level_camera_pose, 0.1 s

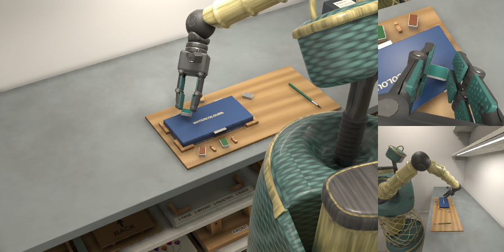R -12 980 1270, -18 73 -66, -97 0 26, 29. Camera 1827, 0 64 77, 100 1 0
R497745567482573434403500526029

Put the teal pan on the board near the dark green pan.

R510745563479573435405500531020
